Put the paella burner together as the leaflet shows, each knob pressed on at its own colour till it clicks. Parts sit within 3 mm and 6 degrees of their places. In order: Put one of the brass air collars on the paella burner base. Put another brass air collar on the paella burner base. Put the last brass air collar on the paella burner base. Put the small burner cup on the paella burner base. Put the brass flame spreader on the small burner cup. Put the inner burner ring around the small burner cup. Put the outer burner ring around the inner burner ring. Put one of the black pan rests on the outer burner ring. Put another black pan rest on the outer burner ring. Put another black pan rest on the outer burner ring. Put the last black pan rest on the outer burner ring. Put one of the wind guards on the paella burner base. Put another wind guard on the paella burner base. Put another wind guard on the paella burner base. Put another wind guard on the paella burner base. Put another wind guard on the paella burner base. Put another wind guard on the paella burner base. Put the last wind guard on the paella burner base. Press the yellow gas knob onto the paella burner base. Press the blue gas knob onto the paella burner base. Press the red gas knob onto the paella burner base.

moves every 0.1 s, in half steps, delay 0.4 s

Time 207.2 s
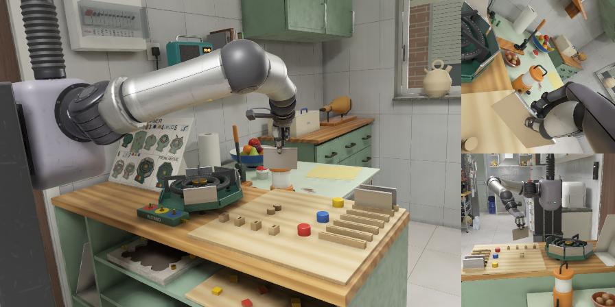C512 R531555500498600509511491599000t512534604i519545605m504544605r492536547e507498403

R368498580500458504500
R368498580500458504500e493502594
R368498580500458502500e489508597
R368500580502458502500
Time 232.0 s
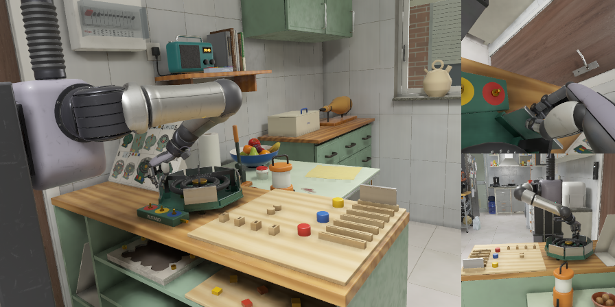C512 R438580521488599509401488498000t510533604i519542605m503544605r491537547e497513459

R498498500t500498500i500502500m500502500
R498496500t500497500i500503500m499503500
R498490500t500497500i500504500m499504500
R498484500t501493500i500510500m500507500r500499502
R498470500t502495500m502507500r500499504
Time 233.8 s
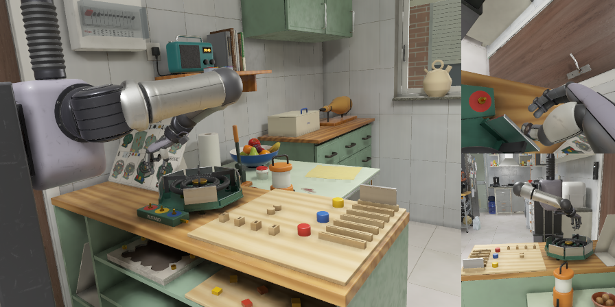C512 R438569521488599509401489498017t512525604i520554605m505554605r492534555e497507457

B499450500
R505498494500500500500 B499454500
B500464500
B500479500
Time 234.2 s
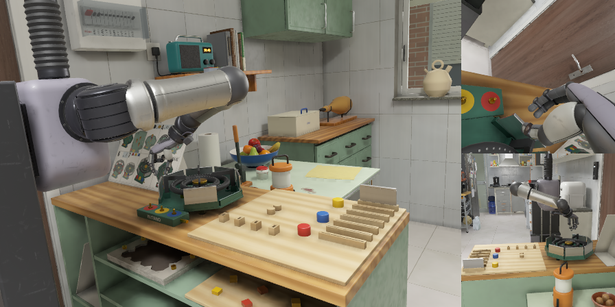C512 R444569516489599508401489498017t512525604i520554605m505554605r491534555e502507453

hold
R491500505
hold
hold
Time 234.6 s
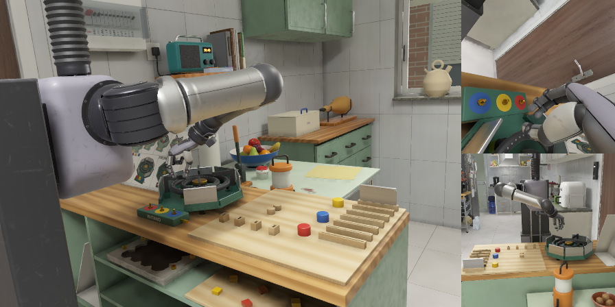C512 R459569502488599509401488498017t512525604i520554605m505554605r491534555e517507440

hold
hold
hold
hold
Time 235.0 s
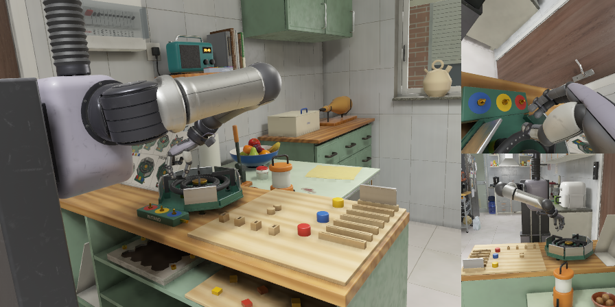C512 R458569503489599508401489498017t512525604i520554605m505554605r491534555e518507440

R516498497500510500500
R541498492500520500500
R578498485498536500500
R606500482498550500500
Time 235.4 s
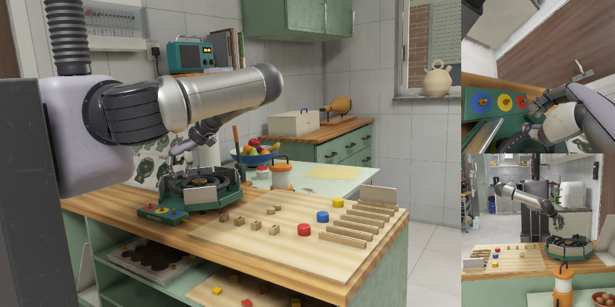C512 R459569503489599509401489498017t512525604i520554605m505554605r491534555e518507439

R627500478498560500500
R637498477498566500500
R643498475496568500500
R643498477496570500500
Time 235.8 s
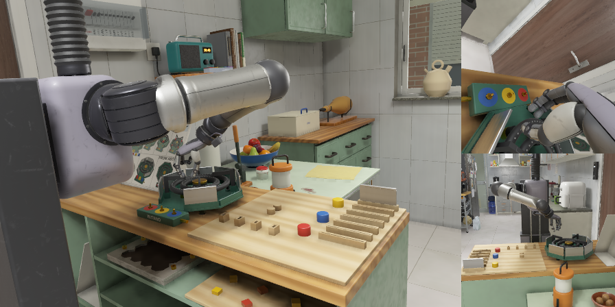C512 R467569502490599510401489512017t512525604i520554605m505554605r491534555e521506435

R645498477496570500500
R643498477498570500500e511498425
R645498477498570500500
R645498477498570502500
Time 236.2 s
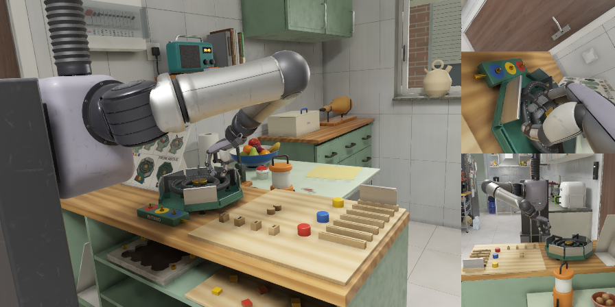C512 R491569498494599511413489548017t512525604i520554605m505554605r491534555e528503418

R645498477498570502500
R645498477498568502500
R645500477498568500500
R645498477498570500500
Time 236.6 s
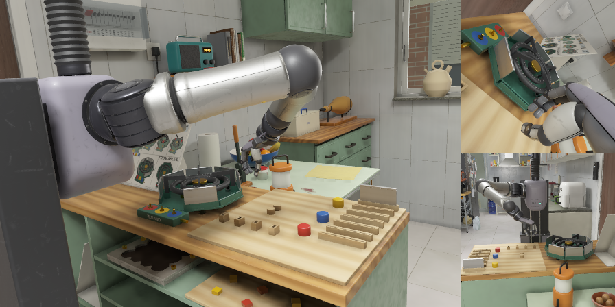C512 R516569494498599511440490579017t512525604i520554605m505554605r491534555e530502405

R645500477500570500500
R645500477500570502500
R645504477500570502500
R645506477500570502500
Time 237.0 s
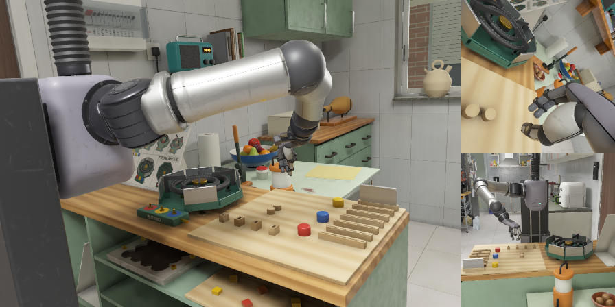C512 R541569491501599510476490597017t512525604i520554605m505554605r491534555e530500399

R643510477500570500500
R639512479500568500500
R626516482500560500500
R608520486500552500500
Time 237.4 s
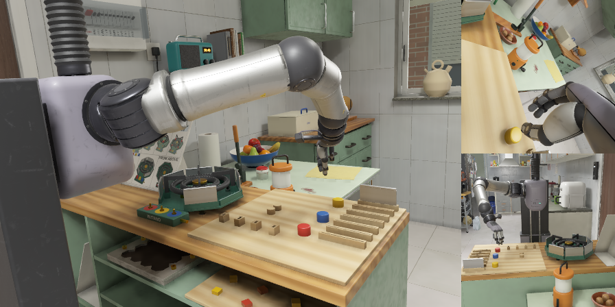C512 R566570487503600509517491598017t512525604i520554605m505554605r491534555e530499400

R577524489500538500500
R551524493500526500500
R524516496
hold
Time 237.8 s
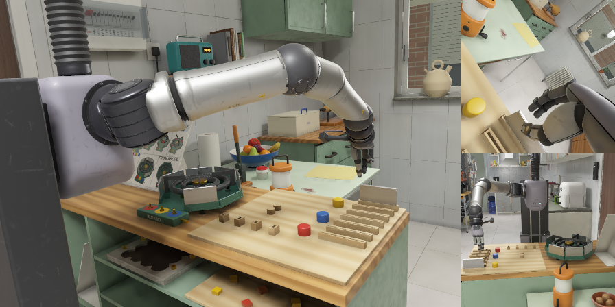C512 R589572483505600507552491585017t512525604i520554605m505554605r491534555e529501408

R500500502500502498500
hold
hold
hold
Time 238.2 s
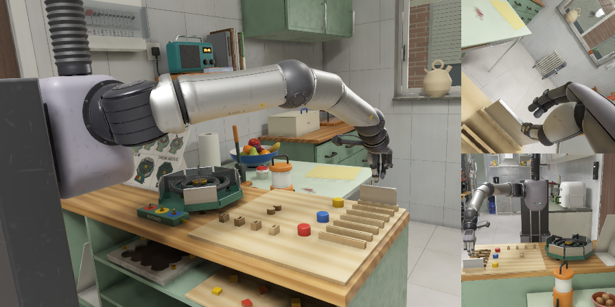C512 R598576482505600507564491576017t512525604i520554605m505554605r491534555e529507416

R494506499
R492514499498500500500
R494528499
R496534502
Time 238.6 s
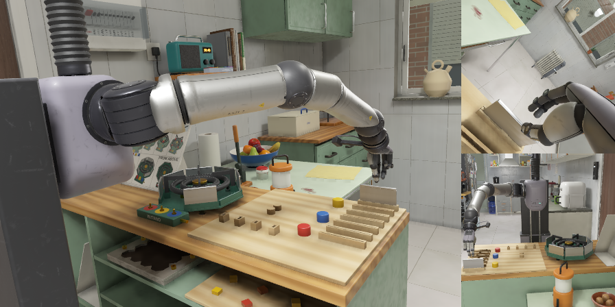C512 R599576482506600507564491576017t512525604i520554605m505554605r491534555e529508416

R498534502
R498528502
hold
R498506500
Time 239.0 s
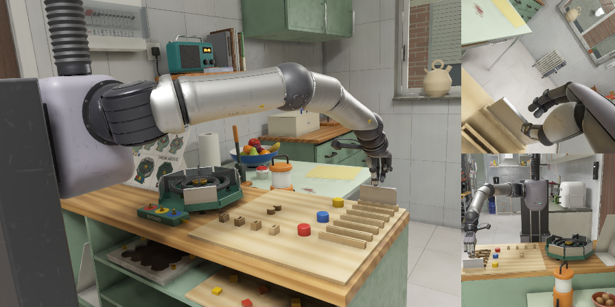C512 R598579482506600506564492576017t512525604i520554605m505554605r491534555e529508417

hold
hold
hold
hold
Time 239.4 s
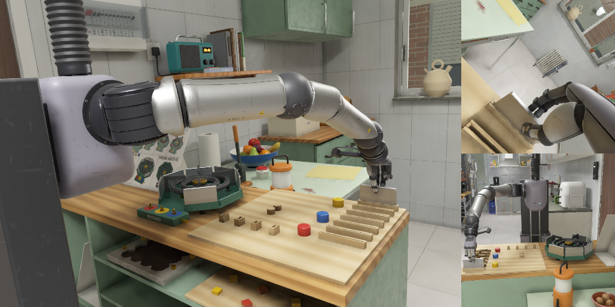C512 R598584482506600506564492576017t512525604i520554605m505554605r491534555e529513418

hold
R496496500
hold
R496496500
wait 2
Rt500503500i500496500m500496500
Rt500504500i500495500m500495500
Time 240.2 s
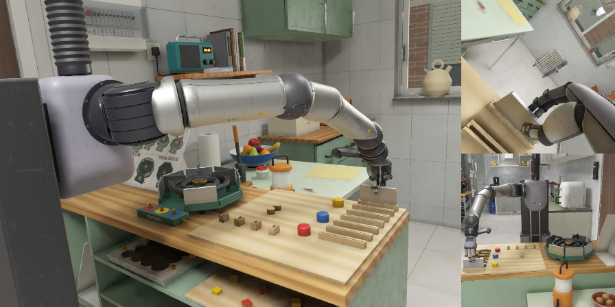C512 R598584482506600506564492576017t512525604i520554605m505554605r491534555e529513418

Rt500504500i500495500m500495500
Rt500504500i500494500m500495500
Rt500504500i500494500m500495500
Rt500504500i500494500m500495500
Rt500504500i500495499m500495499
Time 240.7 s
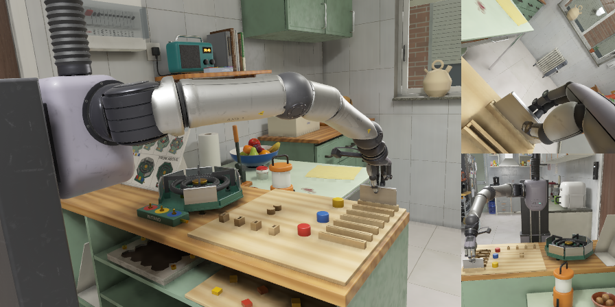C512 R598584482506600506564492576010t512527604i520550606m505550605r491534555e529513418

Rt501504499m500498499
Rt501512495i498494497m499496497r500500498
Rt502519492i497492496m499494496
R496494500t502519492m499493496r500500497
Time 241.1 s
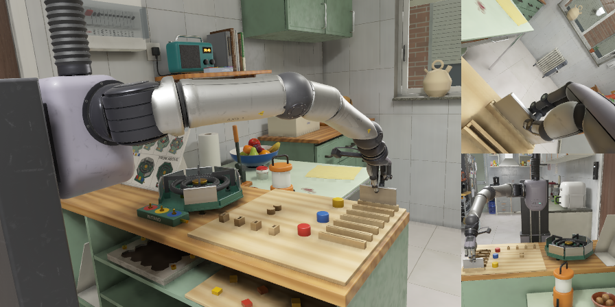C512 R598584482506600506564492576002t512530605i520545606m505545606r491534555e529513418

R496478500i498490496m500492496
R496462500r500500498
R490450501500496500500r500500498
R480448504500492500500r500500498
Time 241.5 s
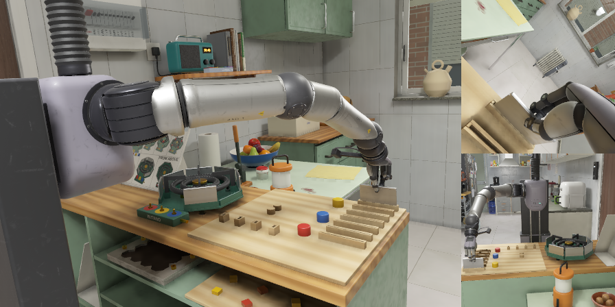C512 R598584482506600506564492576000t512533604i519544605m505544604r492534554e529513418

R463450509500484500500e503462468
R449454513500478502500m498492496r500500498e503464466
R424456521502468502500
R403458525502458502500
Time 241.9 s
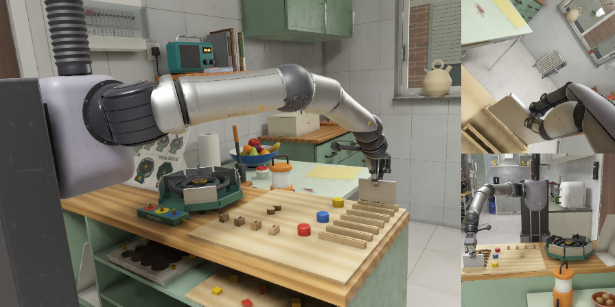C512 R597578483506600506564491577000t513533604i521543605m507544605r492534551e529509417

R380462533502448502500r500501498
R366466536502442504500
R358474537500438504500
R354480539500436504500
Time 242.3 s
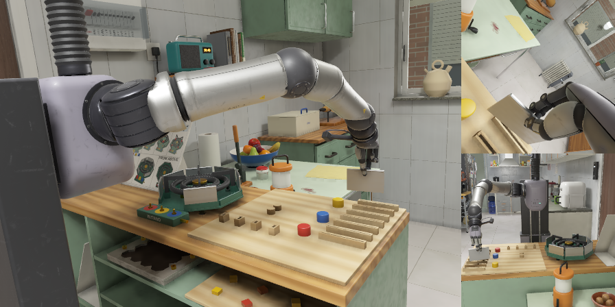C512 R588571485504600507552492585000t513533604i521543605m506544605r492534549e529502412

R352486541500436504500
R352490541502436504500
R352496541500436504500
R354500541500436504500
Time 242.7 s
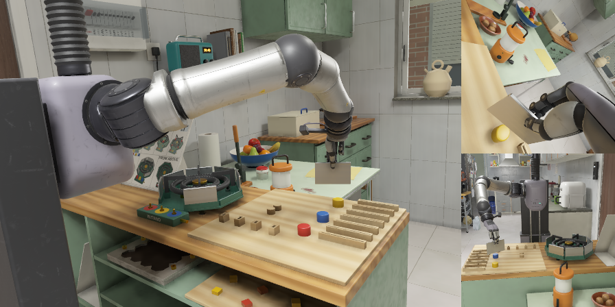C512 R567566491500600508522492597000t512533604i521543605m506544605r492535547e529497405

R354502541500436504500
R352504541500436504500t503518492r500501499e498520546
R352508541498436504500e495524558
R356512539498436504500
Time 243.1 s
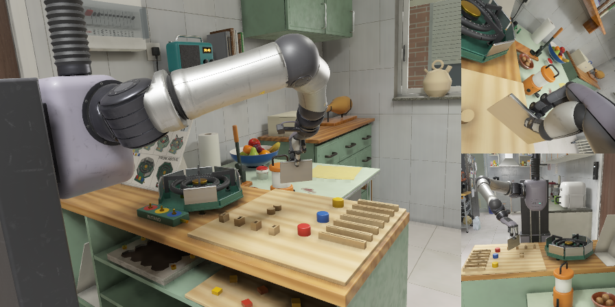C512 R542565498496600507485492599000t512533604i521543605m506544605r492535547e529497405

R362516537498440504500
R374522535498446504500
R405530525500460504500
R438534516500474502500
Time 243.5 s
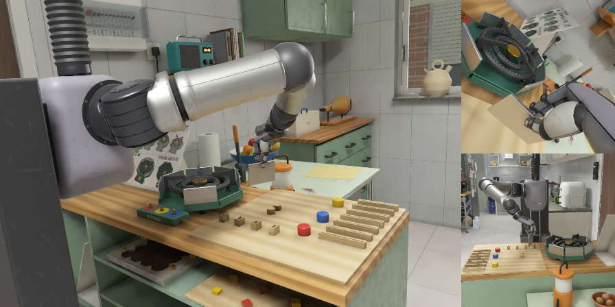C512 R517566504492600504450493586000t513533604i521543605m506544605r491536546e528500413

R469526507
R486512503500494500500
hold
hold
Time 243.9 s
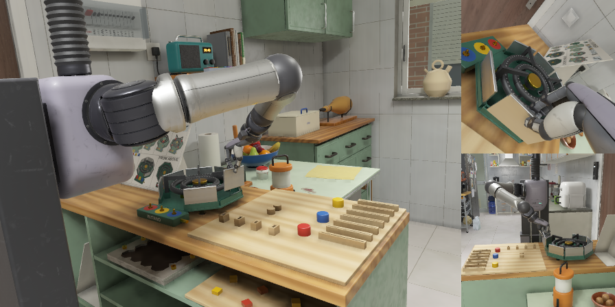C512 R498571509489599500427492568000t513533604i521543605m506544605r491536546e526504425

R498498500
hold
hold
Rt504518493
